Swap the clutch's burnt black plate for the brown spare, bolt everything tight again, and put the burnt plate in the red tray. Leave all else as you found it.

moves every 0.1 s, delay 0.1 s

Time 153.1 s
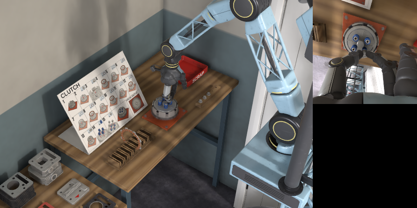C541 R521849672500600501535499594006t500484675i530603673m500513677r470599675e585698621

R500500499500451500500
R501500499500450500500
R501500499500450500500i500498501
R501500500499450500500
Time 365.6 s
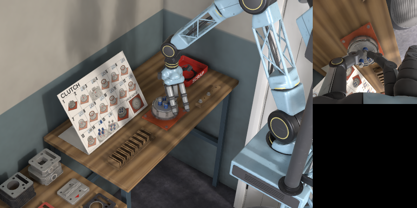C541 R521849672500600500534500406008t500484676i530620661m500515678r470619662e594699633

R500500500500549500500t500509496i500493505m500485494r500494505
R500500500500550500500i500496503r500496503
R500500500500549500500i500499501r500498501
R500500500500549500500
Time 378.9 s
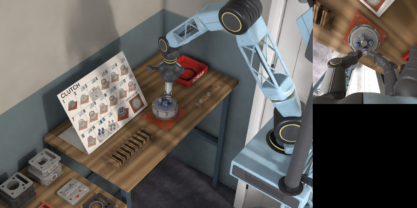C541 R518843671500600501503499600014t500480676i530623658m500518678r470624658e573699601

R495499500500450500500
R495500500500450500500r500502498
R495500499500450500500r500502498
R495500499500450500500
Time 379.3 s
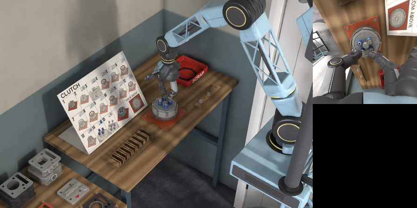C541 R516842671500600501437500578014t500480676i530625656m500518678r470623659e577698607

R495500499500450500500
R494500500500449500500r500503497e505501511
R494500499499449500500
R494500499500450500500
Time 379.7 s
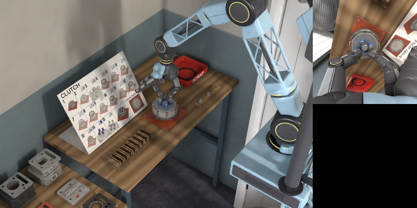C541 R514843671500600501401500517014t500480676i530625657m500518678r470623659e580698612

R495500500500450500500
R495500500500450500500
R495500499500450500500
R495500499500450500500
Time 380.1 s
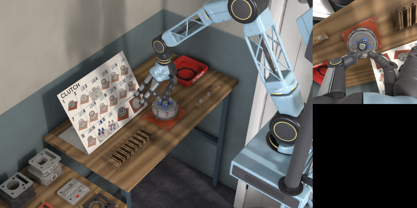C541 R512842670500600500415500448014t500480676i530625657m500518678r470623659e583698618

R495499499500449500500
R495500500500450500500
R495501500500454500500
R496501499500460500500e503502509
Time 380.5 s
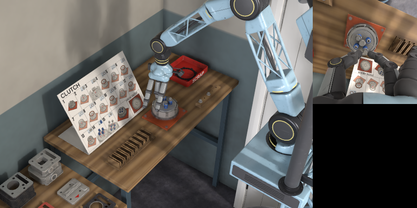C541 R509843670500600500470500405014t500480676i530625657m500518678r470623659e585699624

R498501499500472500500
R499501499500483500500
hold
R500500500500498500500
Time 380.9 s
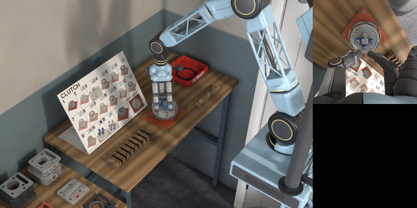C541 R508843670500600500512500401014t500480676i530625657m500518678r470623659e586700627

hold
hold
R500503500500499500500
R500506500
R500509500499498500500
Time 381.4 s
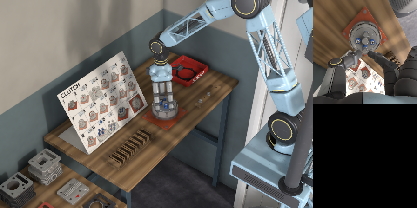C541 R508843670500600500515500401014t500480676i530625657m500518678r470623659e586700627

R500511501499498501500
R500510501500498501500
R500507501
R500503500
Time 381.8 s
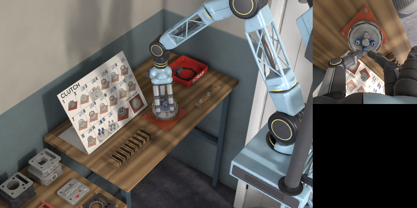C541 R508847670500600499518500402014t500480676i530625657m500518678r470623659e585701629

hold
R501500500
hold
hold
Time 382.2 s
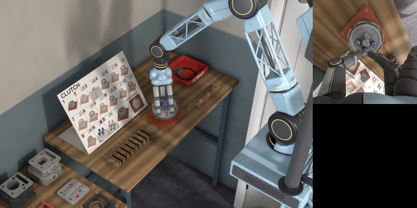C541 R508848670500600500518500402014t500480676i530625657m500518678r470623659e585702629

Rt500504500m500496500r500502498
R500500500500499500500t500505500m500495500
Rt500505500m500494500
Rt500502499m500497498
Rt500505498i500498502m500491496r500501499
R500500500500504499500t500508496i500493506m500486493r500497503
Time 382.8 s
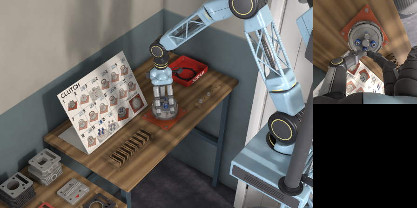C541 R508848670500600500519500402010t500483676i530625657m500516679r470622660e585702629

R500500500500520499500t500509496i500490508m500486494r500493506
R500500500500537500500t500510496i500491507m500486494r500491507
R500500500500547500500i500492506r500492506
R500500500500550500500i500492505m500486495r500493505
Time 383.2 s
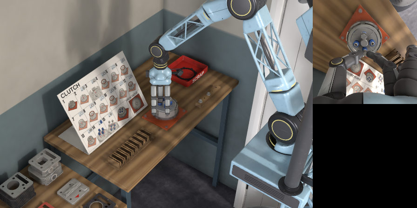C541 R508848670500600500493500400007t500484676i530616664m500514677r470616665e583702627

R500500500500550500500i500492505r500495503
R501500500500549500500i500492505r500496503
R501500500500549500500i500492505r500496502e488500482
R500500500500549500500i500492505r500496503
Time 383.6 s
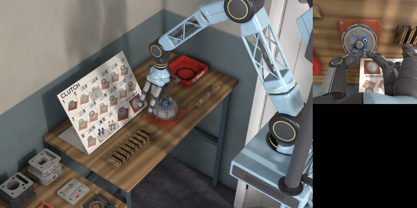C541 R508848670500600499430499429007t500484676i530607670m500514678r470608670e579701622

R500500500500549499500i500493504r500499500
R500500500500549499500
R500501500500550500500
R501500500500550500500
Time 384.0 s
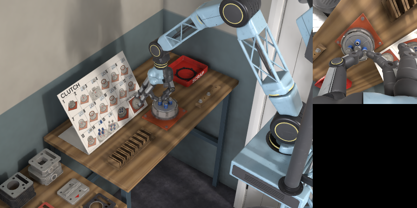C541 R508848670500600499400500490007t500484676i530599675m500514678r470603673e575701615

R501500500500550499500
R500501500500551499500
R500501500500551500500
R500501500500551500500e486504481
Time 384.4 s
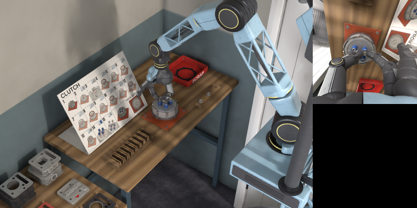C541 R508848670500600500419500558007t500484676i530598675m500514678r470602674e571702609

R500501500500551499500
R500501500500552499500
R500501500500552500500
R500501500500552500500
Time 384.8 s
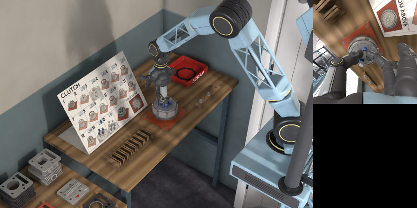C541 R508848670500600500478500598007t500484676i530598675m500514678r470602674e565704602

R500501500500551500500
R500501500500551500500
R500501500499551500500e483511480
R500501500499552500500
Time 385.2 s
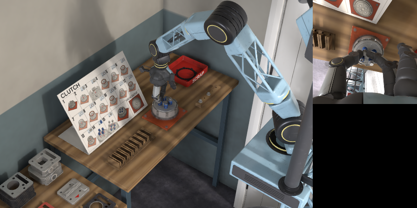C541 R508848670500600501549500587007t500484676i530598675m500514678r470602674e560707595

R500501500500552499500
R500501500500552499500
R500501500500551500500
R501501500500549500500
